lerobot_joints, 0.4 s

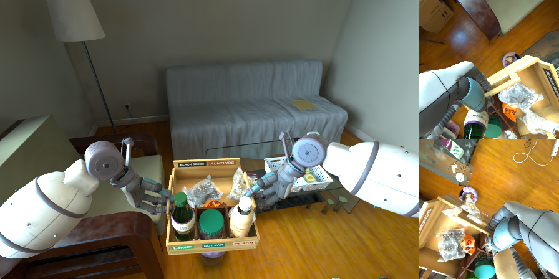R joints 79 51 -80 111 93 -71 132, 574 -65 1003, -21 86 -48, 9 -47 -88, 4, tips 21 52 151, 30 75 154, 5 78 154. L joints 25 49 -14 126 72 -94 145, 518 197 1006, 19 -86 -47, 11 -46 88, 6, tips 22 -49 152, 30 -74 153, 7 -76 154. Torso joints 546. Base. Head 8 36. Camera 147 12 1541, 80 11 -59, 14 -99 0
{"right_j1.pos": 79.2, "right_j2.pos": 51.3, "right_j3.pos": -79.7, "right_j4.pos": 110.8, "right_j5.pos": 92.7, "right_j6.pos": -71.3, "right_j7.pos": 132.4, "right_grip.pos": 3, "right_thumb_x.pos": 21.1, "right_thumb_y.pos": 52.4, "right_thumb_z.pos": 151.2, "right_index_x.pos": 29.9, "right_index_y.pos": 75.0, "right_index_z.pos": 154.1, "right_middle_x.pos": 5.4, "right_middle_y.pos": 78.0, "right_middle_z.pos": 153.9, "left_j1.pos": 24.8, "left_j2.pos": 48.6, "left_j3.pos": -14.2, "left_j4.pos": 126.2, "left_j5.pos": 72.2, "left_j6.pos": -94.3, "left_j7.pos": 145.4, "left_grip.pos": 5, "left_thumb_x.pos": 22.0, "left_thumb_y.pos": -48.7, "left_thumb_z.pos": 152.1, "left_index_x.pos": 30.5, "left_index_y.pos": -73.6, "left_index_z.pos": 153.3, "left_middle_x.pos": 6.5, "left_middle_y.pos": -75.9, "left_middle_z.pos": 153.7, "t1.pos": 546.4, "forward.pos": 0.0, "left.pos": 0.0, "turn_left.pos": 0.0, "pan.pos": 8.1, "tilt.pos": 36.0}

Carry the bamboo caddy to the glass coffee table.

{"right_j1.pos": 79.3, "right_j2.pos": 51.7, "right_j3.pos": -79.4, "right_j4.pos": 110.7, "right_j5.pos": 93.6, "right_j6.pos": -71.7, "right_j7.pos": 132.3, "right_grip.pos": 0, "right_thumb_x.pos": 28.0, "right_thumb_y.pos": 78.4, "right_thumb_z.pos": 139.1, "right_index_x.pos": 29.3, "right_index_y.pos": 56.0, "right_index_z.pos": 146.9, "right_middle_x.pos": 5.5, "right_middle_y.pos": 64.9, "right_middle_z.pos": 148.8, "left_j1.pos": 23.9, "left_j2.pos": 49.1, "left_j3.pos": -13.1, "left_j4.pos": 126.5, "left_j5.pos": 72.7, "left_j6.pos": -93.9, "left_j7.pos": 145.3, "left_grip.pos": 0, "left_thumb_x.pos": 25.1, "left_thumb_y.pos": -73.6, "left_thumb_z.pos": 141.3, "left_index_x.pos": 29.4, "left_index_y.pos": -52.7, "left_index_z.pos": 144.1, "left_middle_x.pos": 6.1, "left_middle_y.pos": -62.8, "left_middle_z.pos": 147.5, "t1.pos": 547.4, "forward.pos": 14.1, "left.pos": -8.9, "turn_left.pos": 0.4, "pan.pos": 8.1, "tilt.pos": 36.0}
